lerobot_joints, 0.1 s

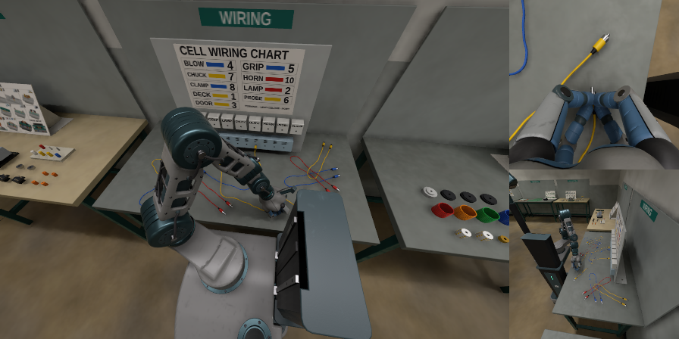R joints 24 117 24 133 12 1 161, -126 -259 25, -42 -8 -91, 49 82 -30, 4, tips 0 -10 153, 8 0 153, 0 13 156, -16 0 156. Torso joints 591. Base. Head -83 52. Camera -51 88 736, 7 -62 -78, -99 -12 0
{"j1.pos": 23.6, "j2.pos": 116.8, "j3.pos": 23.7, "j4.pos": 132.5, "j5.pos": 11.5, "j6.pos": 1.3, "j7.pos": 160.7, "grip.pos": 3, "thumb_x.pos": 0.0, "thumb_y.pos": -9.9, "thumb_z.pos": 153.5, "index_x.pos": 7.9, "index_y.pos": 0.0, "index_z.pos": 153.3, "middle_x.pos": 0.0, "middle_y.pos": 13.5, "middle_z.pos": 156.0, "ring_x.pos": -15.7, "ring_y.pos": 0.0, "ring_z.pos": 155.7, "t1.pos": 590.9, "forward.pos": 0.0, "left.pos": 0.0, "turn_left.pos": 0.0, "pan.pos": -83.1, "tilt.pos": 51.7}

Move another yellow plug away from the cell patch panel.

{"j1.pos": 22.9, "j2.pos": 116.7, "j3.pos": 20.8, "j4.pos": 133.5, "j5.pos": 11.9, "j6.pos": 3.2, "j7.pos": 161.0, "grip.pos": 11, "thumb_x.pos": 0.0, "thumb_y.pos": -21.1, "thumb_z.pos": 157.0, "index_x.pos": 20.5, "index_y.pos": 0.0, "index_z.pos": 156.8, "middle_x.pos": 0.0, "middle_y.pos": 20.6, "middle_z.pos": 156.5, "ring_x.pos": -20.7, "ring_y.pos": 0.0, "ring_z.pos": 156.7, "t1.pos": 590.9, "forward.pos": 0.0, "left.pos": 0.0, "turn_left.pos": 0.0, "pan.pos": -83.1, "tilt.pos": 51.7}
